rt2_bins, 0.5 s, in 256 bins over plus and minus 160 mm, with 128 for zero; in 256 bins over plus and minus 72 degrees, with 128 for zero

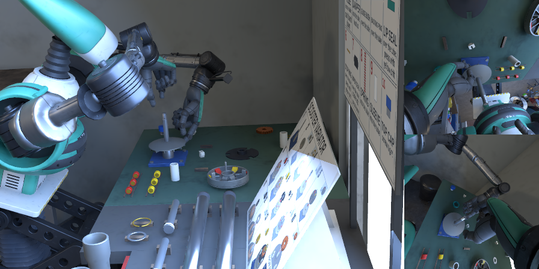R 356 115 193, 2 7 -100, 27 96 8, 28, tips 15 17 124, 15 77 125, 6 43 74, -10 41 66, -22 39 59. L 376 173 95, -76 -62 -21, -16 -13 98, 0, tips 33 -78 95, 29 -110 121, 6 -40 64, -10 -38 59, -22 -38 55. Base. Camera 615 -1486 626, -9 94 -32, 100 7 -7

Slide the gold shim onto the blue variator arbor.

0 128 128 128 128 128 128 181 128 128 128 128 128 128 128 128 128 128 128 128 128 128 128 128 128 120 128 128 128 255 128 128 128 128 128 128 128 128 128 128 128 128 128 128 128 128 128 128
